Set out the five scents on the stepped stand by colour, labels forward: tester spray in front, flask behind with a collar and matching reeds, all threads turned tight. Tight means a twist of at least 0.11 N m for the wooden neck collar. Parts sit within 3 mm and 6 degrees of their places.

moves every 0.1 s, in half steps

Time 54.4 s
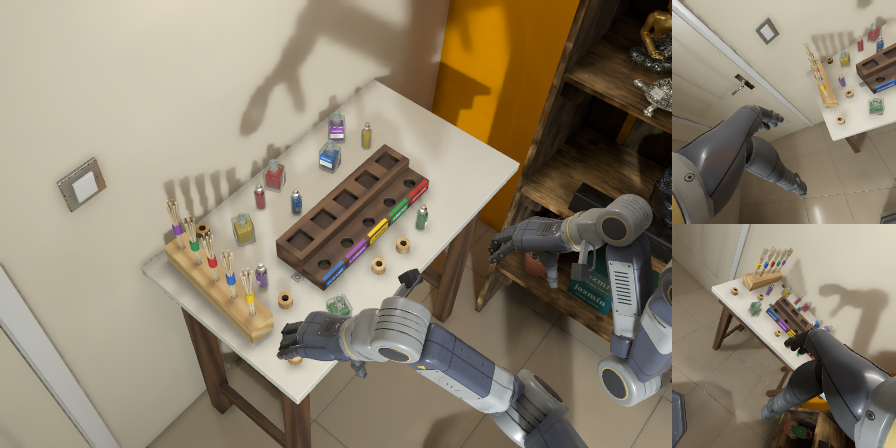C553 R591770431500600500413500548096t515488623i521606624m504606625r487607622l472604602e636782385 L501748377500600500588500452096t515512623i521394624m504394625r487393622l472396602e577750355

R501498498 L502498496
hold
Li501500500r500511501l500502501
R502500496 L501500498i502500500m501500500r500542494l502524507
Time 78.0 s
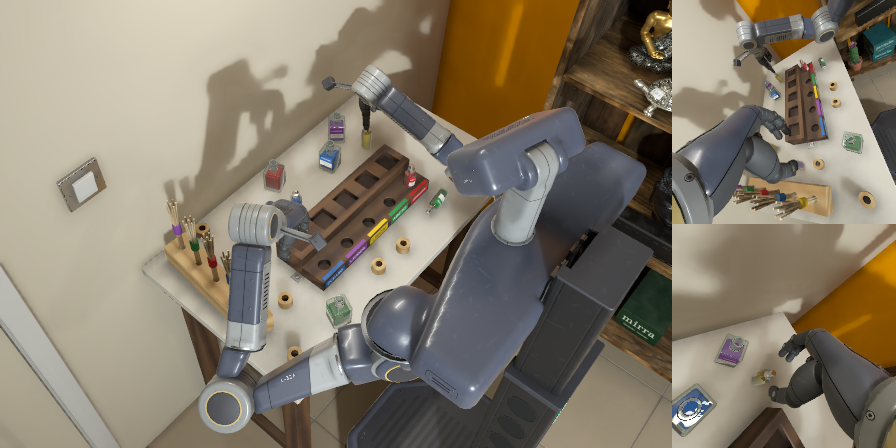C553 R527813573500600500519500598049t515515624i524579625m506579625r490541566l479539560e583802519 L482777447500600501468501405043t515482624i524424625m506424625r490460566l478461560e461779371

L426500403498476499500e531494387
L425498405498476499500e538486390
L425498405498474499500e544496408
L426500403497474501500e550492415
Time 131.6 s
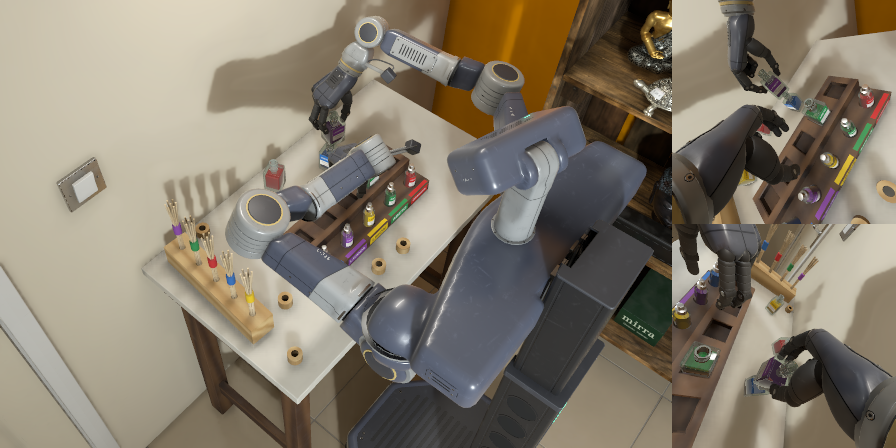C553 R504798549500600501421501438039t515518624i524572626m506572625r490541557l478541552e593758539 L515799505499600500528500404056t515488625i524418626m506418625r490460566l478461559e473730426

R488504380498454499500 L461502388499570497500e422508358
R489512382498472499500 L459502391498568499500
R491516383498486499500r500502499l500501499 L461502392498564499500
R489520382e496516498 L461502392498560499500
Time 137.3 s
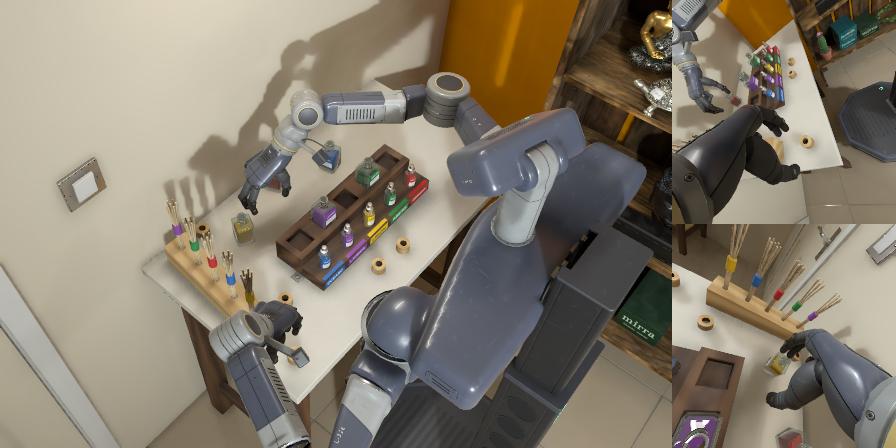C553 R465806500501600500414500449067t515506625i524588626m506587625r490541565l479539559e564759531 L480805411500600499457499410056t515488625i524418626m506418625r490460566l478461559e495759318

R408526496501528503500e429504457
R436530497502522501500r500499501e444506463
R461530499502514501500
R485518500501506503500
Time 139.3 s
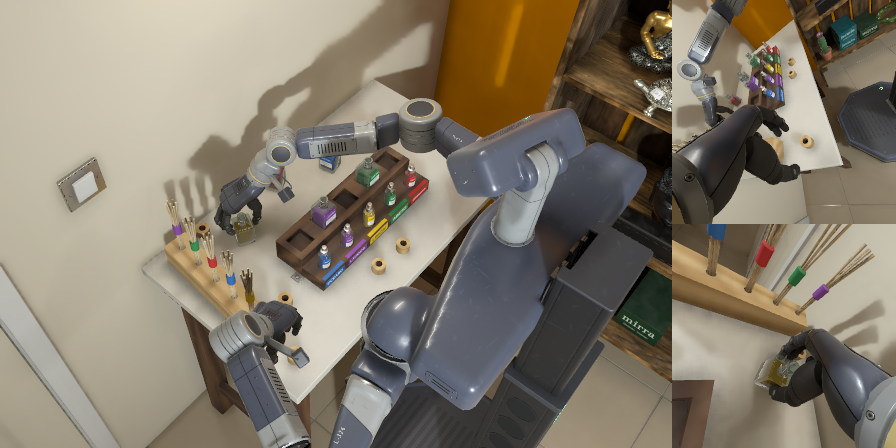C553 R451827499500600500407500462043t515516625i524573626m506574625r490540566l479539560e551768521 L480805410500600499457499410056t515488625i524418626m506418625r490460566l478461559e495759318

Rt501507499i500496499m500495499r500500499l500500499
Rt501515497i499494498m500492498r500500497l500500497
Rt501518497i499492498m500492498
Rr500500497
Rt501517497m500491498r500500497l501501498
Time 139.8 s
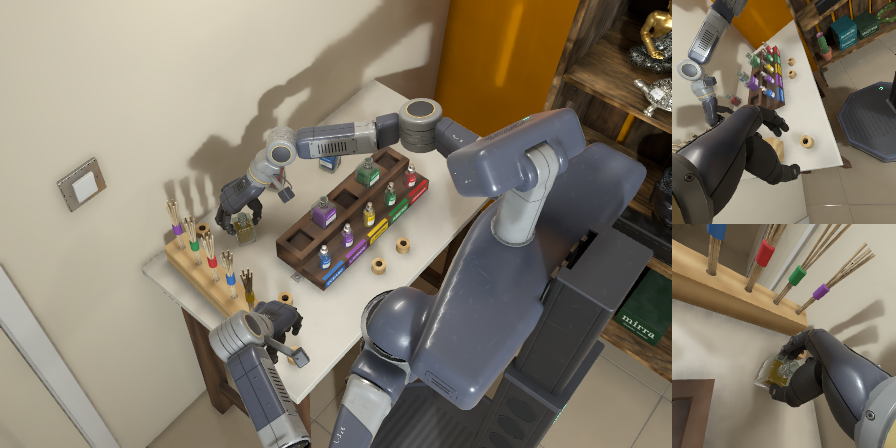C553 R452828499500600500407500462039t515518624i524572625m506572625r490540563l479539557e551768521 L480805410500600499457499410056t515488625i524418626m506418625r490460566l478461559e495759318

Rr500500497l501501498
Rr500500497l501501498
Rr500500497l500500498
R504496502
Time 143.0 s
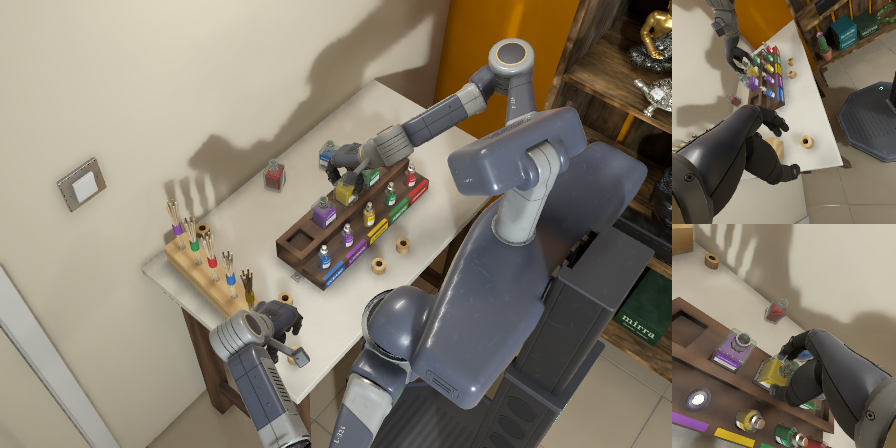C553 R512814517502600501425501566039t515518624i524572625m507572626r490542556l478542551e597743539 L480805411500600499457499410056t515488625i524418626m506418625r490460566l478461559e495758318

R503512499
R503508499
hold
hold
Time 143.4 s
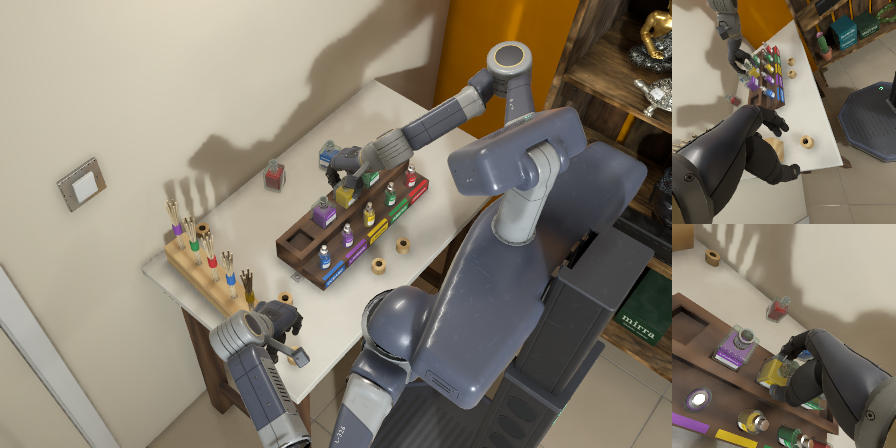C553 R512816517502600501425501566039t515518624i524572625m507572626r490542556l478542551e597745539 L480805411500600499457499410056t515488625i524418626m506418625r490460566l478461559e495758318

R503500499500502500500
hold
R503500499500500500500
Rt501513498i499494499m499493498r500501500
R503502499t500504500i500498500m500498500
Rt500499500i500501500m500501500r500499500
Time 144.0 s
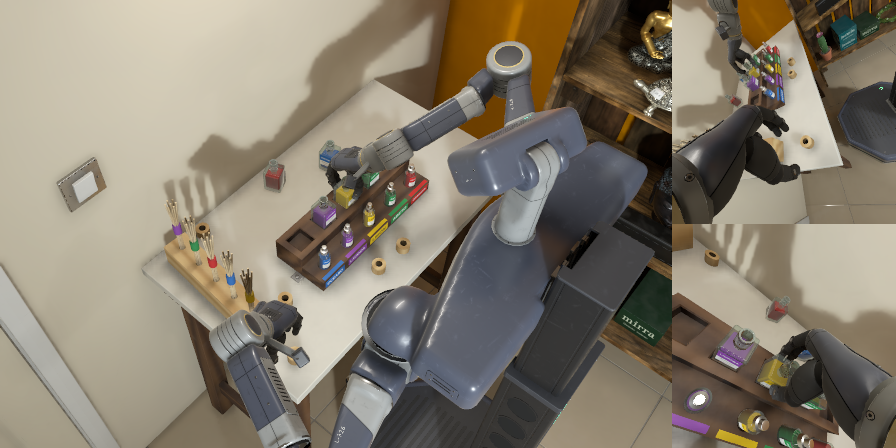C553 R512816517501600501425500567041t515517624i524572626m507573626r490543556l478542551e596745539 L480805411500600499457499410056t515488625i524418626m506418625r490460566l478461559e495758318

Rt500498500i500502500m500502500r500499500
R503496499t500497500i500503500m500503500e500492500
R503484499t500496500i500504500m500504500e501484498
R502470501t500489500i500512500m500513500r500499502l500498504e503480497
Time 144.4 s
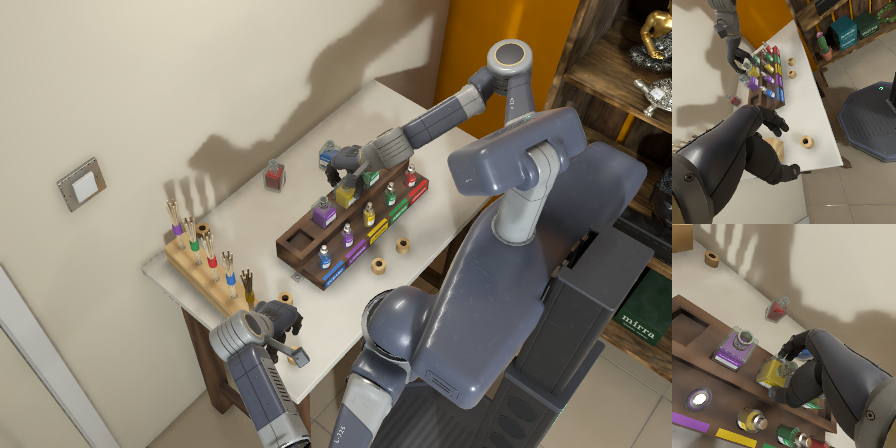C553 R512814517502600501425501567048t515513625i524577626m507577626r490541556l478542551e596743539 L480805411500600499457499410056t515488625i524418626m506418625r490460566l478461559e495758318

R500446504t500491500i500512500r500499506l500499503e511470496
R499430513500498500500l501498506e521478496
R494442539500492500500l500500503e533504499
R486464568499488502500r500500502l500500503
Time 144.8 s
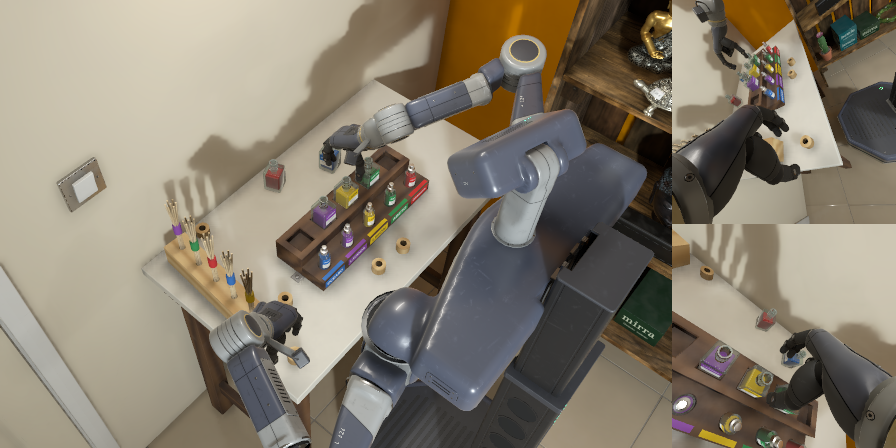C553 R510802523501600501423500564067t514506624i524587626m507588626r490540562l478540556e601740538 L480805410500600499457499410056t515488625i524418626m506418625r490460566l478461559e495759318

R479492595499484502500r500500502l500500502
R475516613499482502500r500500502
R477534614499482502500t501501500r500500502e505540504
R480542602499482502500r500500502l501500501e494538504
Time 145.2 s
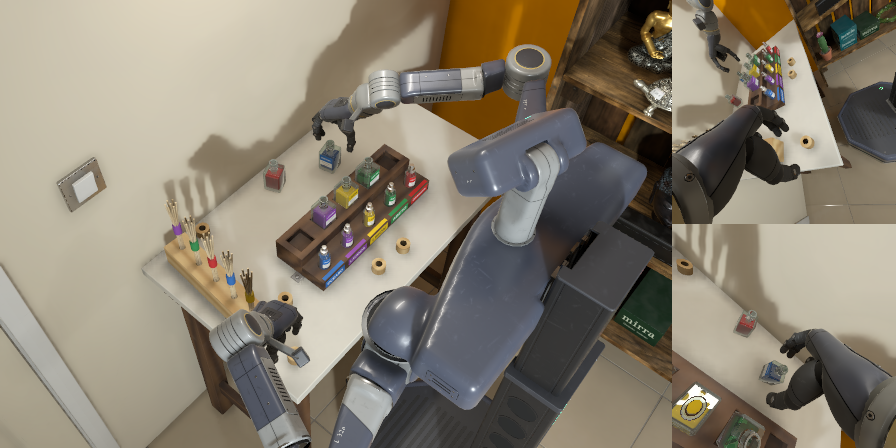C553 R505806547501600500415501553067t515506624i524587626m507588626r490540564l478540558e606747539 L480804411500600499457499410056t515488625i524418626m506418625r490460566l478461559e495759318

R486544572500486500500r500500502
R492540544502492501500l500499501
R497524518l500499501
R501508503
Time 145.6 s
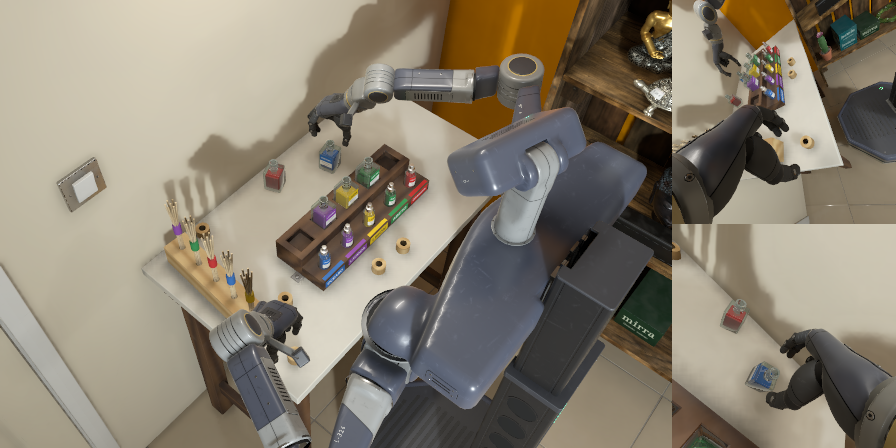C553 R503813556501600500412500548067t515506624i524587626m507588626r490540566l478539560e604753539 L480805411500600499457499410056t515488625i524418626m506418625r490460566l478461559e495759318

R503500499
hold
Rt500504500i500496500m500496500
R500506500t500505500i500495500m500495500
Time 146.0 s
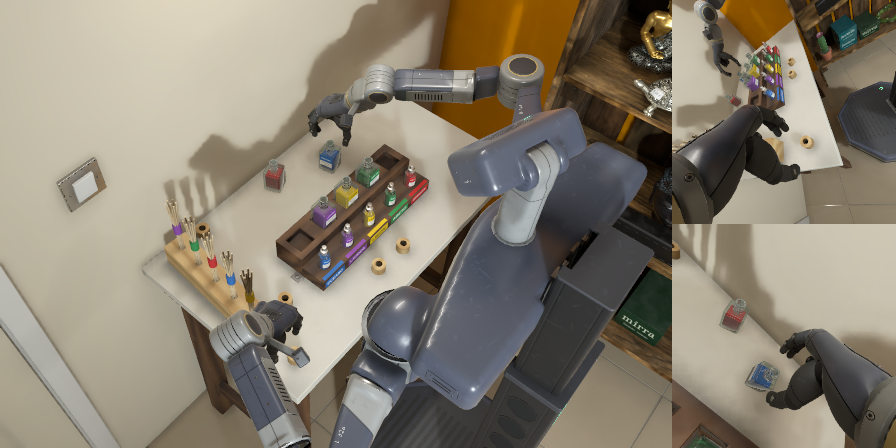C553 R503813556500600500412500548063t515508624i524585626m507586626r490540566l478539560e604753539 L480805411500600499457499410056t515488625i524418626m506418625r490460566l478461559e495759318

R499514502499500502500m500495499
R500528500t500504500i500495500m500494499
R500540500t500504500i500495500m500495500
R501546498500498500500t500504500i500495500m500495500e494520499
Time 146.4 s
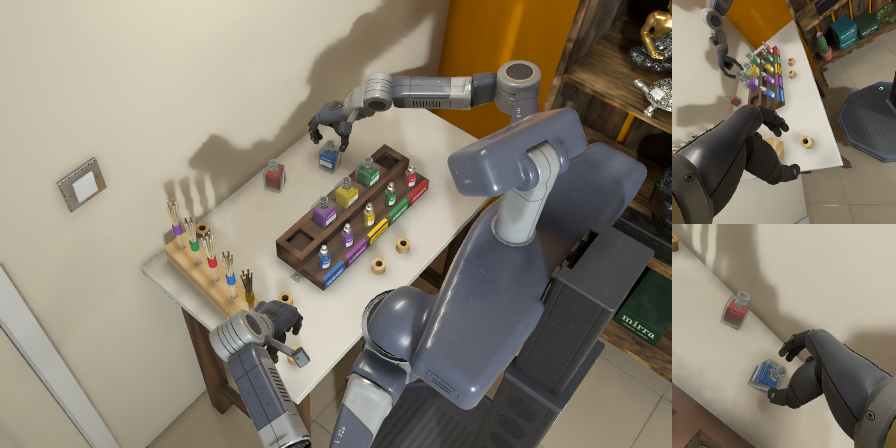C553 R502820556500600500412500548051t515513624i524579626m507579625r490540566l478539560e604757539 L480805411500600499457499410056t515488625i524418626m506418625r490460566l478461559e495759318

R503544499t500504500i500495500m500495500
R503530499t500504500i500495500m500495500
R501518498t500504500i500495500m500495500
R501508498t500504500i500494500m500495500
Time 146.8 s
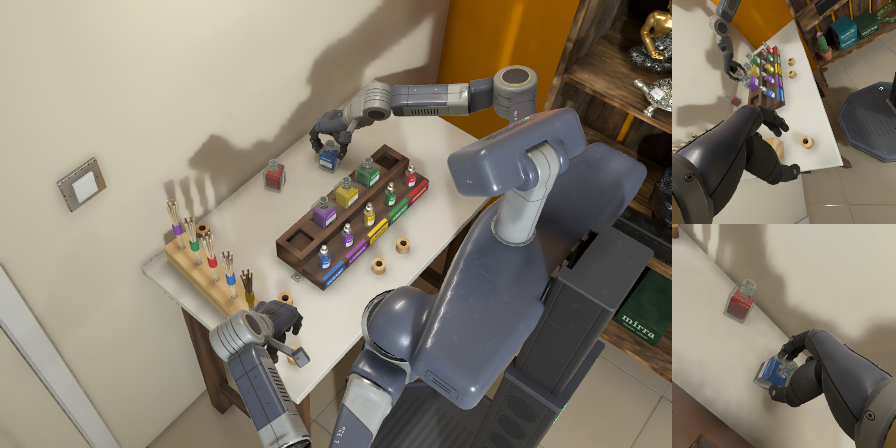C553 R502827556500600500412500548042t515517625i524574626m507574625r490540566l478539560e603761539 L480805411500600499457499410056t515488625i524418626m506418625r490460566l478461559e495759318

R503502499t499500500i500499500m500501500
Rt500506499i499497499m500498499r500500499l500500499
Rt501512498i499495499m500495498r500500497l501500497
Rt501517497i499493499m499492498
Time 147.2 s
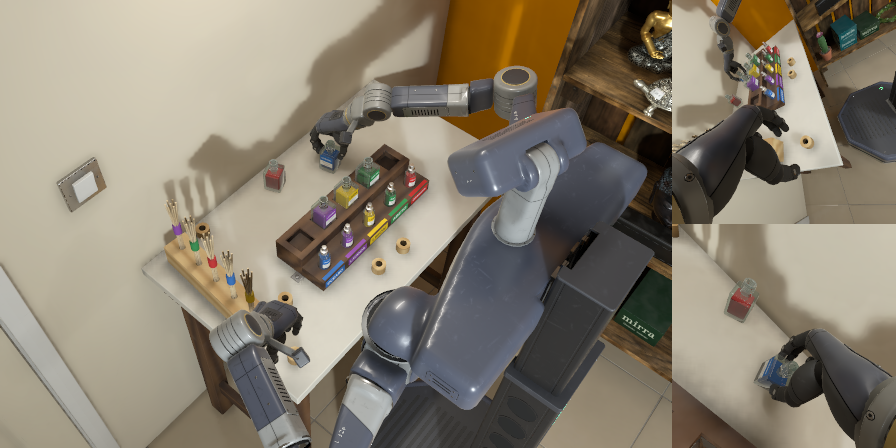C553 R502827556500600500412500548040t515518624i524573625m507573625r490540564l479539558e603761539 L480805411500600499457499410056t515488625i524418626m506418625r490460566l478461559e495759318

Rr500500497l501501497
R500496500t501516497i499491498m500492498r500500497l501501497
R500488500m500492498
R501474498r500500497l500500498
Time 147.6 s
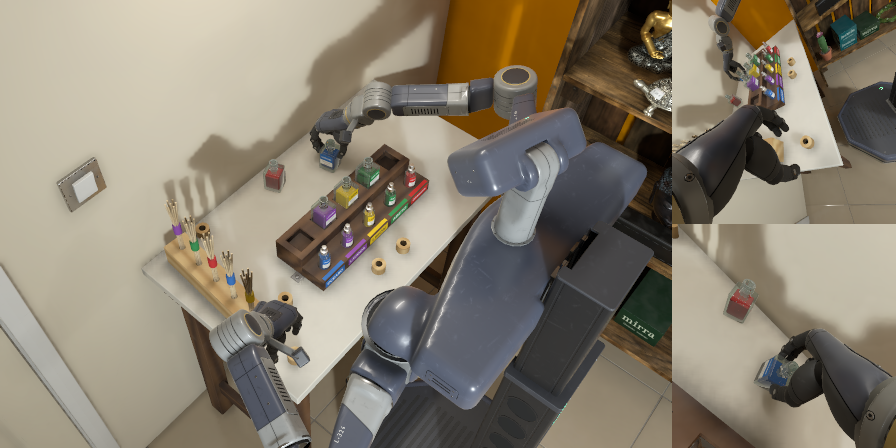C553 R502826557500600500412500548039t515518624i523572625m506572625r490540561l479540555e603760539 L480805411500600499457499410056t515488625i524418626m506418625r490460566l478461559e495759318

R497454488500494500500
R490440472500484500500i500492499r500501497l500500498e499472502
R479444447500468500500e488478502
R465456424500452500500e478494501
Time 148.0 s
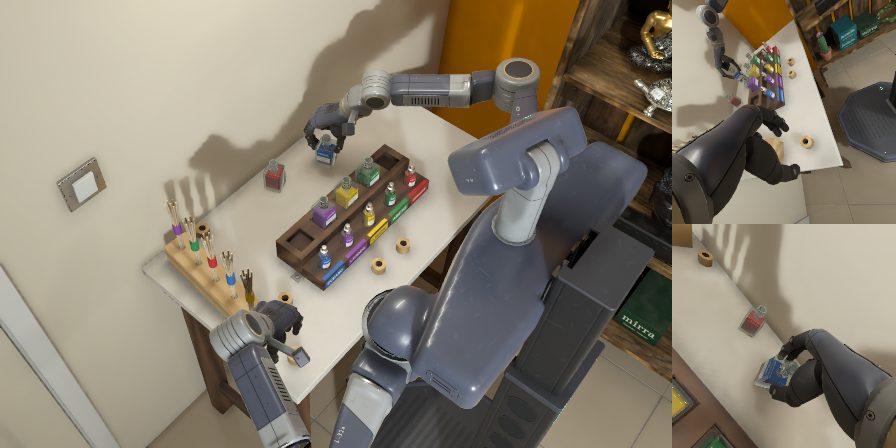C553 R499814548500600500405500531039t515518624i524572626m506572625r490541558l479540553e603756539 L480804411500600499457499410056t515488625i524418626m506418625r490460566l478461559e495758318

R455468407500438500500r500501498l500501499e467504501
R453474397499432502500e452514499
R452476393499430502500e441518496
R453476391500430500500t502517497i499492498r499501499l500501499e425518492
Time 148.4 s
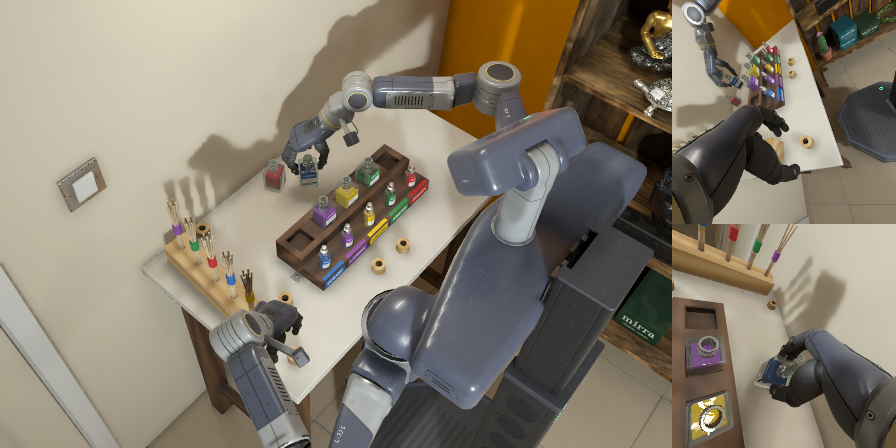C553 R488809525500600500402500479039t515518624i524572626m506572625r490542556l478541552e592758539 L480805411500600499457499410056t515488625i524418626m506418625r490460566l478461559e495758318

R452476393500430500500e419514487
R454478393500432500500e413510480
R464480396500438500500e419508476
R482484399499446502500e431504477
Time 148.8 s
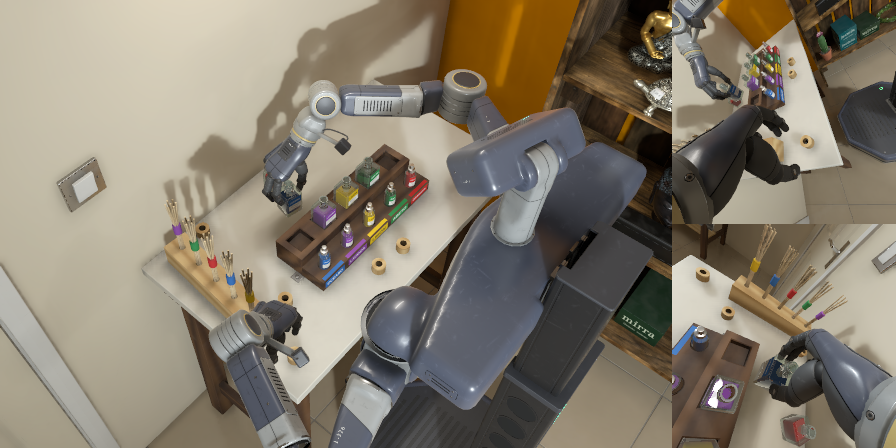C553 R478805501500600500424500435039t515518624i524572625m506572625r490542556l478542551e574760535 L480805411500600499457499410056t515488625i524418626m506418625r490460566l478461559e495759318

R512498411499462502500e471508487
R535512428500478500500e503512499
R540520452e515512504
R531520472e519512506
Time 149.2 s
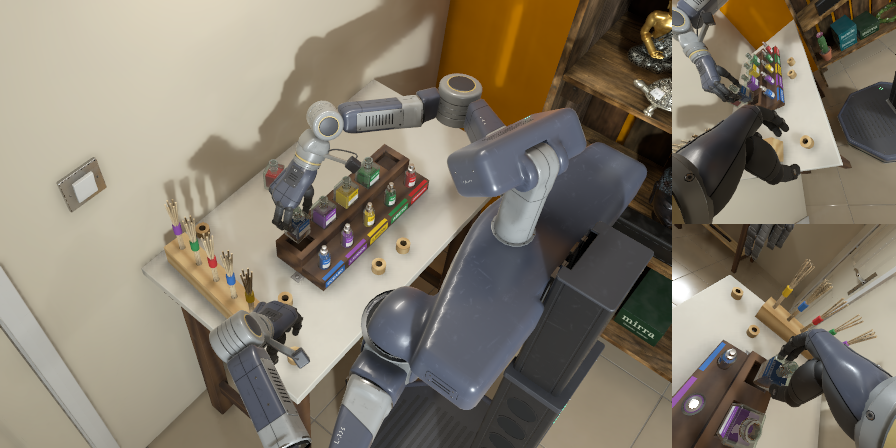C553 R485808487500600500435500424039t515518624i524572625m506572625r490542556l478542551e572762534 L480805410500600499457499410056t515488625i524418626m506418625r490460566l478461559e495759318

R516508487e510508502
Re502500501
hold
hold
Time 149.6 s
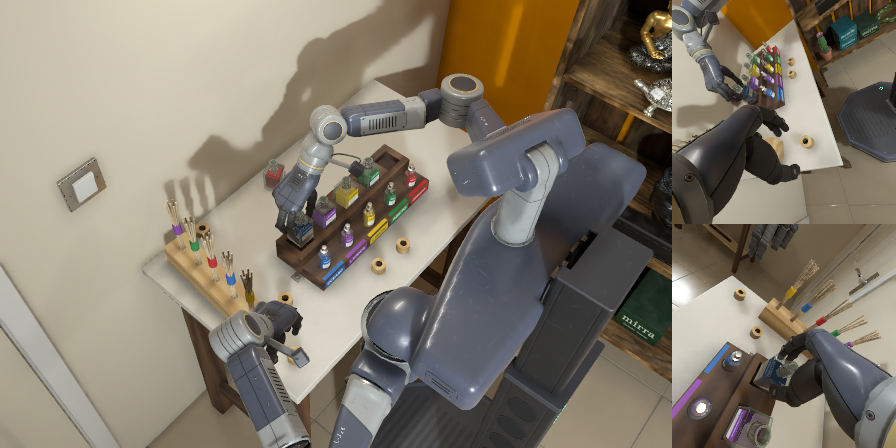C553 R485809486500600500434500425039t515518624i524572625m506572625r490542556l478542551e573762534 L480805411500600499457499410056t515488625i524418626m506418625r490460566l478461559e495759318

hold
hold
R504498502499498502500
R502500501
R502504501
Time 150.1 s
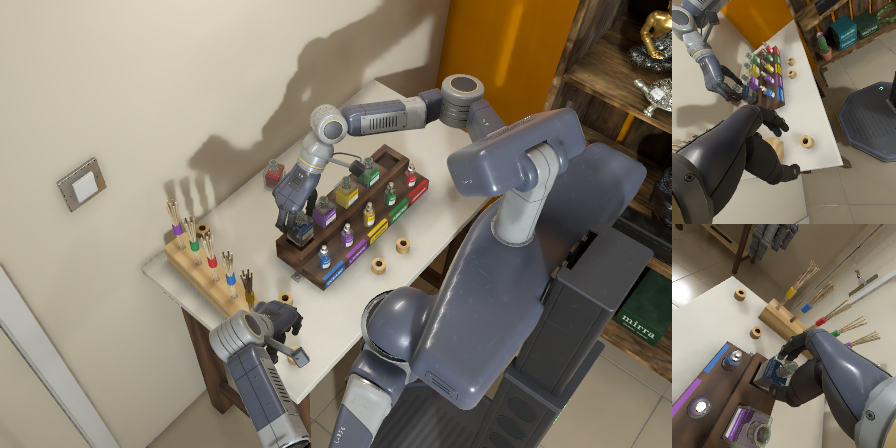C553 R485809487499600499435499424039t515518624i524572625m506572625r490542556l478542551e573763534 L480805410500600499457499410056t515488625i524418626m506418625r490460566l478461559e495759318

R503508499
R503514499
R503518499
R503518499
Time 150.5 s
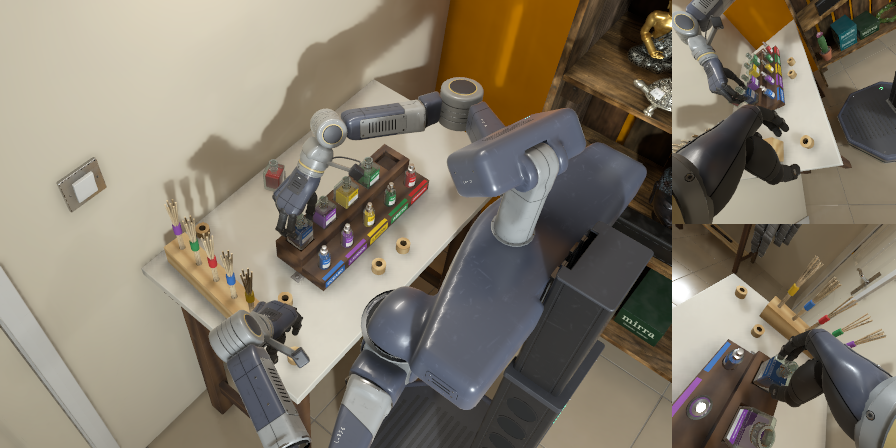C553 R485812486500600499435499424039t515518624i524572625m506572625r490542556l478542551e573765534 L480805410500600499457499410056t515488625i524418626m506418625r490460566l478461559e495759318

R504516502
R504512502
R502506501
R503502499
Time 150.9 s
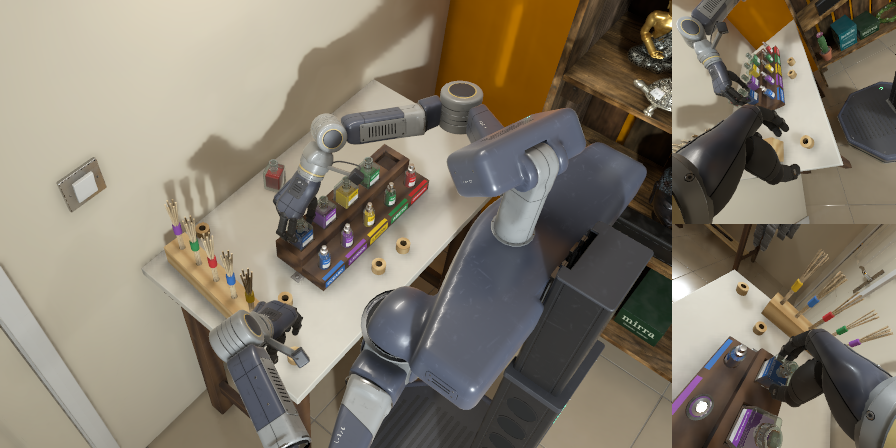C553 R485815487499600499435499424039t516518624i524572625m506572625r490542556l478542551e573767534 L480805411500600499457499410056t515488625i524418626m506418625r490460566l478461559e495759318

hold
hold
hold
R502500501t500508499i499496499m500496499 L504498506497494501500
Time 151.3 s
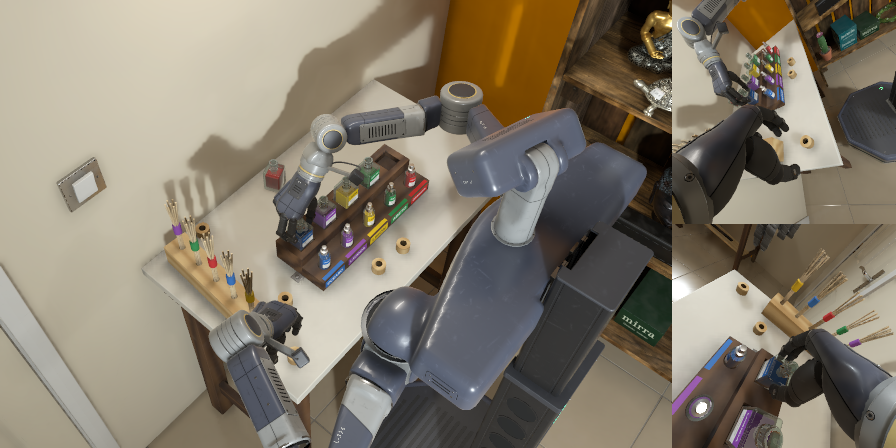C553 R485815486499600499435499424039t516518624i524572625m506572625r490542556l478542551e573767534 L480805411500600499458499409056t515488625i524418626m506418625r490460566l478461559e495759318

R502502501t500499500i500499500m500499500 L508504512497486501500
R502500501t500498500i500501500m500502500 L512530523492474503500
R504496502t500497500i500503500m500503500 L513560530488464503500
R504484502t500497500i500504500m500504500e500498500 L516576535488460503500e459486524
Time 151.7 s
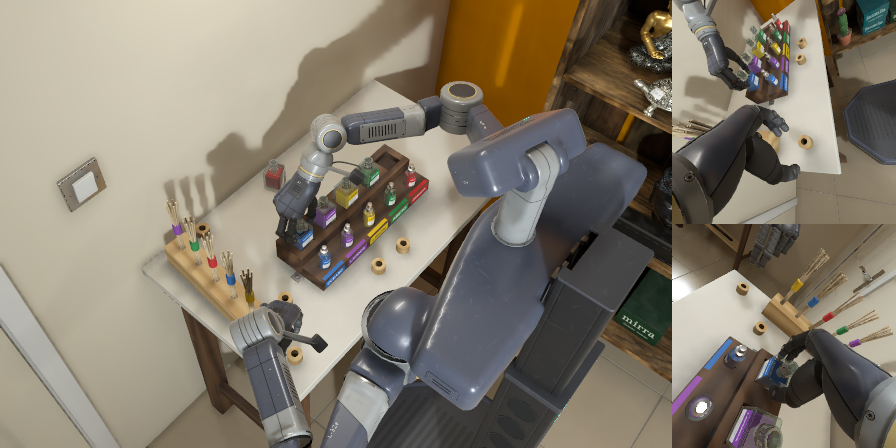C553 R486815487500600500435499424045t515515624i524575625m506575625r490542556l478542551e573767534 L482814416499600491479491403056t515488625i524418626m506418625r490460566l478461559e492757319

R502468501t500493500i500509500m500508500r500499502l500499501e498476504 L516580535489460504500
R500448504502498501500t500491500i500512500m500512500r501497503l501497503 L513570525492470503500
R499436513503496503500r500499506l500499504 L511552515495482502500
R492448538507492509500r500499504l500499503 L506526507
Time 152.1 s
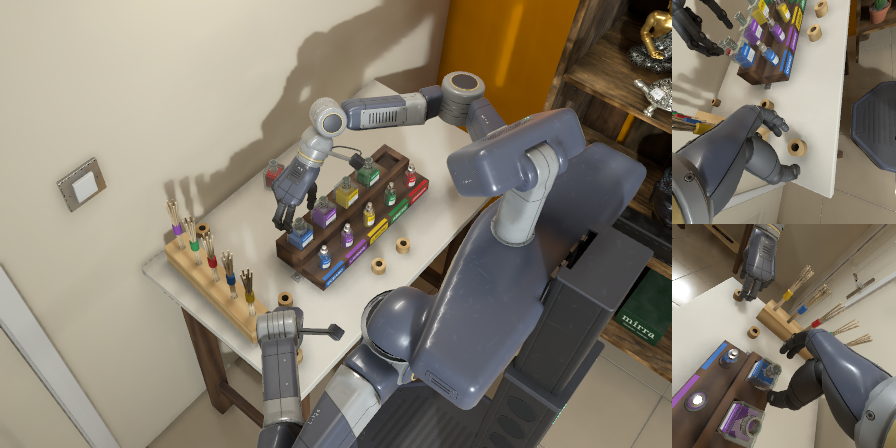C553 R485803489497600501437499422065t515507624i524587625m507587625r490540560l478540554e573761534 L484828420500599485498485401056t515488625i524418626m506418625r490460566l478461559e483758326

R484472569513486516500r500500503l500501504 L504506502
R475496594517480522500r500500502l501499504e510508502
R470516611517478527500r500500502l501499504e504518500
R469522617518476529500r500500502e503528497
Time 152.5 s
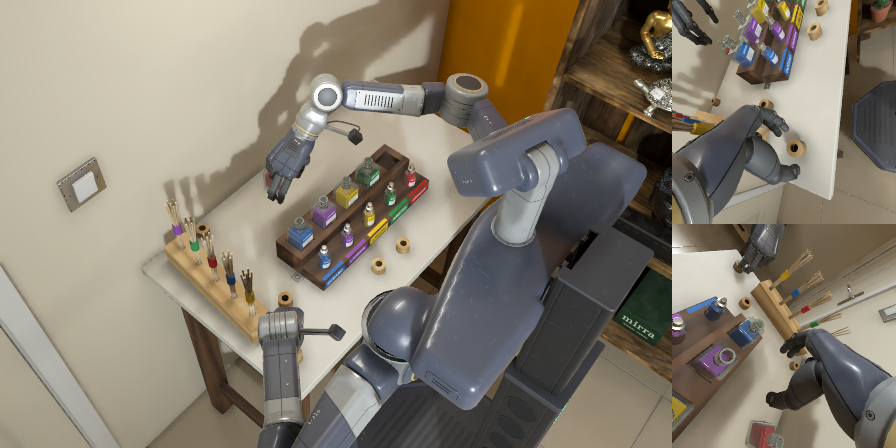C553 R478804512479597511449499414067t515506624i524587625m507588625r490540563l479539559e575763535 L484828421500599486498486401056t515488625i524418626m506418625r490460566l478461559e483759326

R469524617518474529500r500500502e494528493
R470526611516476529500r500500502e485526489
R475528600514478528500e477522488
R481530575510484522500
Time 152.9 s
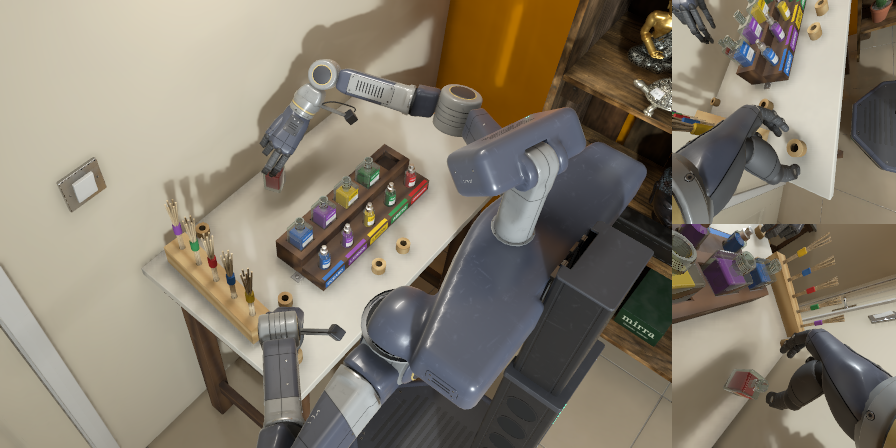C553 R470810535457589516465499406067t515506624i524587625m507588625r490540565l479539560e572768533 L484828421500599485498485401056t515488625i524418626m506418625r490460566l478461559e483759326

R490528544505490513500
R496518520504496506500
R500504504
hold
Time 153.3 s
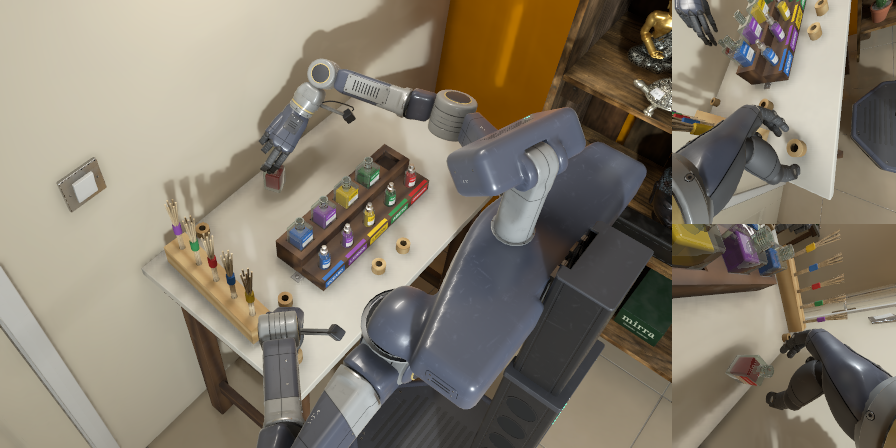C553 R469813539453587516468500405067t515506624i524587625m507588625r490540566l479539560e570771531 L484828421500599486498486401056t515488625i524418626m506418625r490460566l478461559e483759326

hold
R504506502500498500500t500505500i500496500m500496500
R503514503i500495500m500495500
R502528501t500505500i500495500m500495500
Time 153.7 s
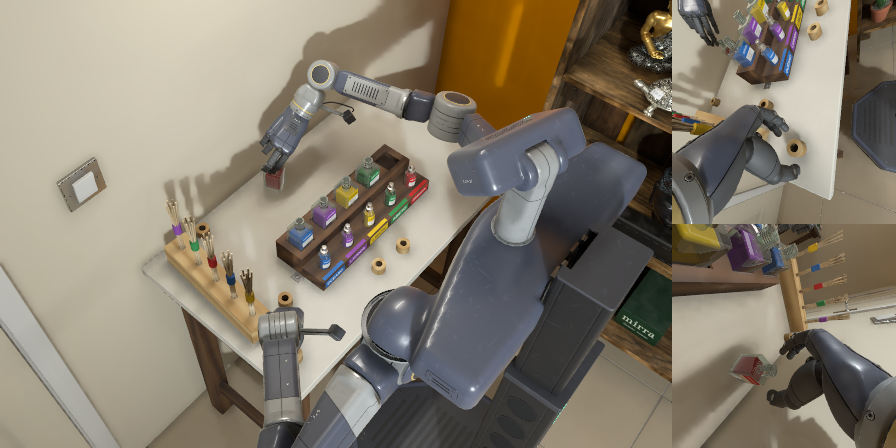C553 R469815540453587515469500405059t515510624i524583625m506584625r490540566l479539560e569771531 L484828421500599485498485401056t515488625i524418626m506418625r490460566l478461559e483759326

R502540501502500501500t500505500i500495500m500495500
R502546501i500495500m500495500
R501544498t500504500i500495500m500495500
R502532496t500504500i500495500m500495500
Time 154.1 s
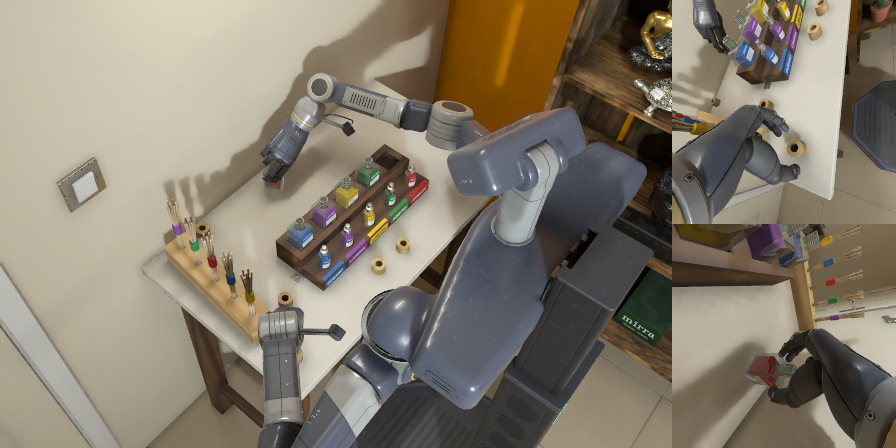C553 R469825540452586516469500405048t515514624i524578625m506578625r490540566l479539560e568776529 L484828421500599485498485401056t515488625i524418626m506418625r490460566l478461559e483759326

R503518499t500504500i500495500m500495500
R503506499t499504500i500495500m500495500
Rt499504500i499500500m499500500
R504500502t500501500i500499500m500499500
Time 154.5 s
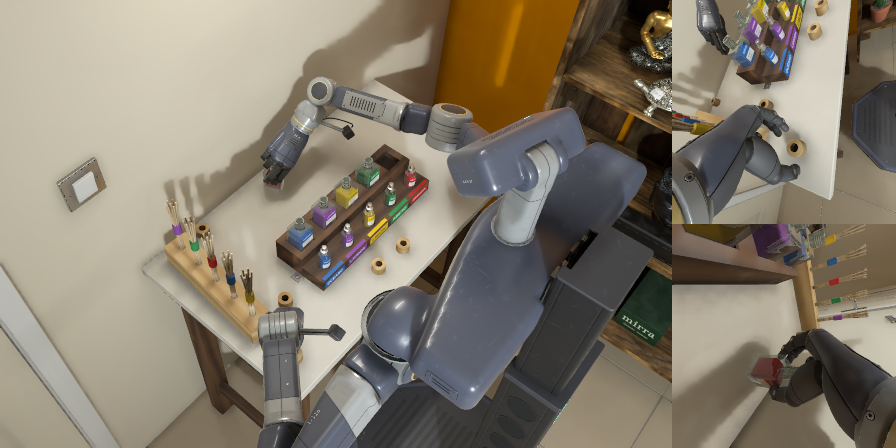C553 R469827540452586516469500405043t515517625i523575626m506575625r490540566l479539560e568777529 L484828421500599486498485401056t515488625i524418626m506418625r490460566l478461559e483759326

Rt501507499i500497499m500497499r500500499l500500499
Rt502512498i500493499m500493498r500500497l501500497
Rt502515497i499491498m500492497
R503496499i499492499m500493498r500500497l501501497
R504488500t501515497i499491498m500492498r500500497l501501497
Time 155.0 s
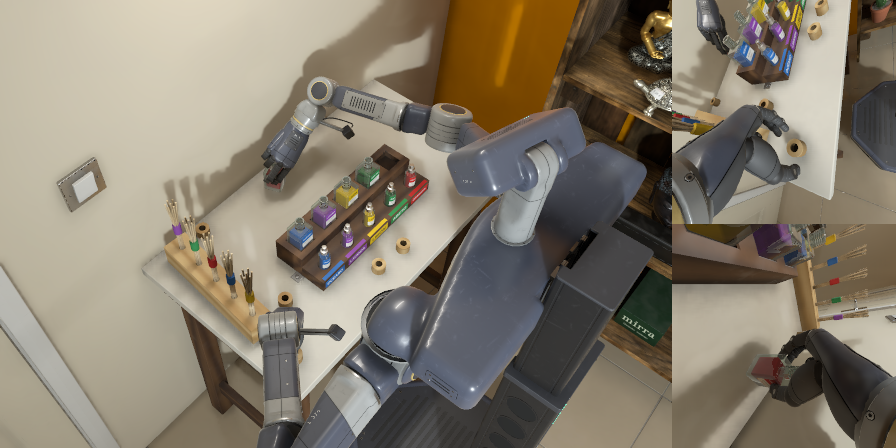C553 R469827540452586516469500405039t516519624i524573625m506573625r490540562l479539557e568777529 L484828421500599485498485401056t515488625i524418626m506418625r490460566l478461559e483759326

R508476501500504500500e511486509
R522462505500518500500r500500497l500500498
R538454512500532500500
R561452520499550502500t500516497i499492499r500501497l500500498
